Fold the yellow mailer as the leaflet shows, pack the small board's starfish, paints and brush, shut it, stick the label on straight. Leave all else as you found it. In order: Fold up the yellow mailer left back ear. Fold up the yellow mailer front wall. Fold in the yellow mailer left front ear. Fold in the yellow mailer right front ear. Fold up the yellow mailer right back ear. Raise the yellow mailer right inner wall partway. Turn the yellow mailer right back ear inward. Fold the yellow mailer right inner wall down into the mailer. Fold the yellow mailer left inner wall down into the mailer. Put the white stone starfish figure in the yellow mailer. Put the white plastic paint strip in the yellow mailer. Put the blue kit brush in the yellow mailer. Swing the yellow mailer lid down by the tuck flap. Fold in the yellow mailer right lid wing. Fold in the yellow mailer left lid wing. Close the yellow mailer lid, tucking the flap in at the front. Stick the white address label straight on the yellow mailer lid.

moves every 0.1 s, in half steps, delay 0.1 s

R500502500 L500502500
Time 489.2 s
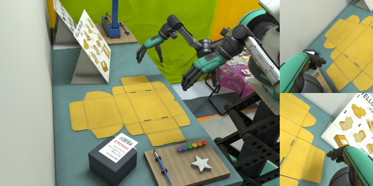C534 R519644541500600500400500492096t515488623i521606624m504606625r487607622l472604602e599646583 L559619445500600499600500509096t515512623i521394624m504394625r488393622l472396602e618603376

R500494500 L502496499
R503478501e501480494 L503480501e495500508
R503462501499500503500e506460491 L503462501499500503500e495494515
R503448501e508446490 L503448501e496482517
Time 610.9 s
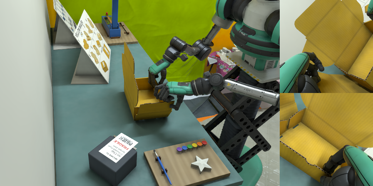C534 R526661503505599491404502471000t513539624i520551624m506550625r490543556l478542551e592646580 L527644450454589495586543473031t515485608i516421608m506456574r490460566l479461560e645610402

L488482570501512497500t501499499e456506509
L496478519502504499500m500501500
Ri498490496 L509468466503496501500t503498498
L519454440501492502500t502499499
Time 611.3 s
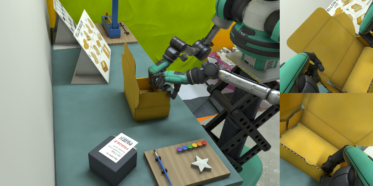C534 R526661504505599491404502472000t514538624i523551624m508550625r490543556l478542551e592646580 L526639459455589499585542468030t515484607i516421608m506456574r490460566l479461560e638610403

L520450446500496500500t501502503i499498504
L508464461498512494500t500508511i499492512
L495484474500528488500t501512516i499493515
L490494478501534487500t500509512
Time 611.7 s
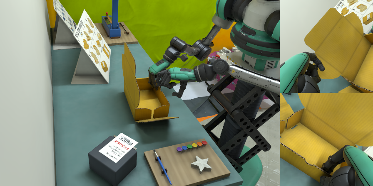C534 R526661503505599491404502472000t514539624i523551625m508551625r490543556l478542551e592646580 L529631449457590500584540464037t516489614i515415617m506457574r490460566l479461560e644601399

L490496478501534487500t499504506i501497505
L491496479501536487500i500498501
Rt502527487m496488493 L491494482501538487500t499500500
L489494483501538487500
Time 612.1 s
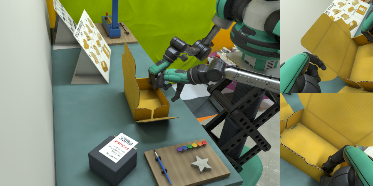C534 R526661503505599491404502472000t514539624i523551625m509551625r490543556l478542551e592646580 L528629445467594510576533444046t516495623i515411624m506457574r490460566l479461560e641596398

L489494483501536487500t500501500
L489494483501536487500
L491496482500536488500
L491496487498530489500
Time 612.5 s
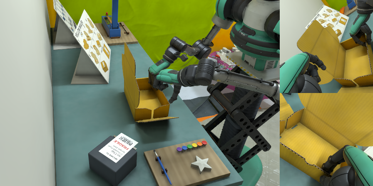C534 R526661503505599491404502472000t515539624i523551625m509551625r490543556l478542551e592646580 L526627442479596518561527426047t515496623i515411624m506457574r490460566l479461560e632598400

L493498490499522491500
Ri499491496m496487493
R500504500
L500502500500500500500
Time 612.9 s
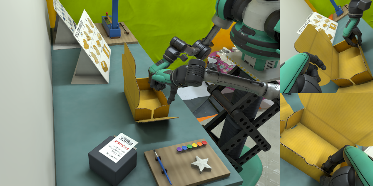C534 R526661503505599491404502472000t515539624i524551625m509550625r490543556l478542551e592646580 L525627440487597520552524418047t515496623i515411624m506457574r490460566l479461560e624598403

hold
Rt502527488i497492497m496486492
Lt500502500i501497501m500500504
Lt500507501i504492502m499495522
Lt500513501i506490502m499471544
Ri498491496m498487493 Lt500513500i506488499m500448544
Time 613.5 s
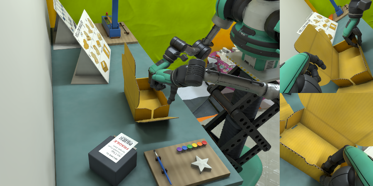C534 R526661503505599491404502472000t515539624i523552625m507551625r490543556l478542551e592646580 L525627440487597520552524418051t515498624i516407625m506457581r490460566l479461560e623598403

Lt500509498i506492498m501448527
Lt500504499m501462508
Rt503527487m501490494 Lm501482500
Li500499500
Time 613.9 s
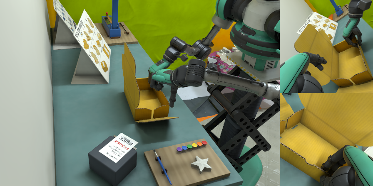C534 R526661503505599491404502471000t515539624i524551625m504551625r490543556l478542551e592646580 L525627440487597520552524418096t515511623i523395624m506402626r490460566l479461560e624598403

hold
Rm498487493 L501504497t500498501i500508502m500503500
L504516483t500492501i500514501m500509500
Rt502526488m497486492 L507528467503502501500t500489501i500515501m500513500
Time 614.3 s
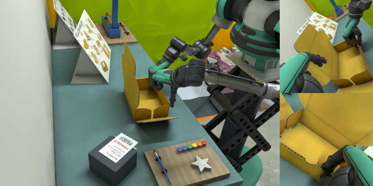C534 R526661503505599491404502472000t516539624i524552625m508551625r490543556l478542551e592646580 L525627440487597520552524418096t515512623i524396625m506394625r490460566l479461560e624598403

L510536460504504502500t500487501i500511500m500512500
L510536460504504502500i500511500m500512500
Rm499488493 L510536460503504501500t500495499i500505500m500512500
Rm500489494 L508534461503502501500t500497498i500504500m500505500
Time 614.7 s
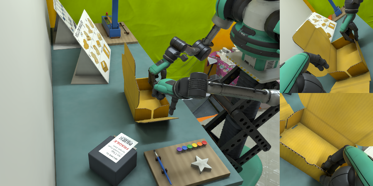C534 R526661503505599491404502471000t515539624i524552625m505551625r490543556l478542551e592646580 L527633433486596523550527417071t515497626i524413626m506409625r490460566l479461560e626601403

L508534461501502502500t500492499i500503500m500505500
L510536460504504502500t500497500i500504500
L508536461t500483499i499511499m500511498r500500498l500499498
Rm501490495 L508538464504502502500t500497500i500501500m500501500r500501500l501500500
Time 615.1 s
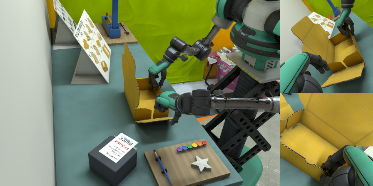C534 R526661503505599491404502471000t515539624i524552625m504551625r490543556l478542551e592646580 L529640424485596525547529417058t515491624i524418625m506417625r490460566l479461560e626603404

L508542469505498504500t500488499i500504500m500505500r500500499l500500499e504506502
L507546474509492506500t500504500i501495500m500496501r500500501l500500501e510510501
L506548480512490507500
L504552488513490509500i500496500
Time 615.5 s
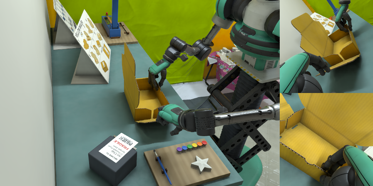C534 R526661503505599491404502471000t515539624i524552625m504551625r490543556l478542551e593646580 L531648418482594530548535419044t515482624i524423625m506422625r490460565l479461559e627605405

L501552497512490507500
L498550508512492507500
L495534522512496507500
L493516530510502508500
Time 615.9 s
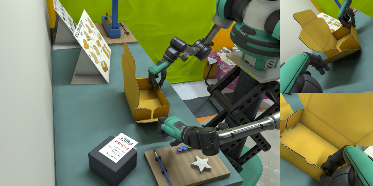C534 R526661503505599491404502471000t515539624i524552625m504551625r490543556l478542551e593646580 L531658417475590537551544426053t515487624i524419625m506419625r490460566l478461559e628611407

L491492537510508508500
L488474536509514506500
L488464536508516505500
L488464536508516505500
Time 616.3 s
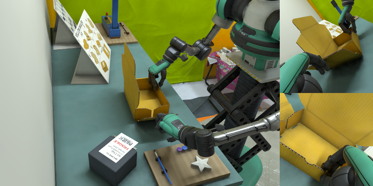C534 R526661503505599491404502471000t515539624i524552625m504551625r490543556l478542551e593646580 L529657424472585544545552427053t515487624i524419625m506419625r490460566l478461559e627614409

L488470541507514503500
Rt501526488m501489494 L488476544503514501500m500499500e479490504
L489480545500514500500
L487478549498516501500
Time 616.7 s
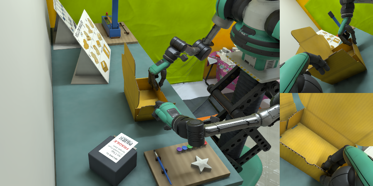C534 R526661503505599491404502471000t515539624i524552625m505551625r490543556l478542551e593646580 L527650433476583550536556425053t515487624i524419625m506419625r490460566l478461559e622613411

Rm499488493 L478482569497520502500
L470486586495522503500
L472502589492516510500m500499501
Rm501489495 L477520579489506519500e495512510
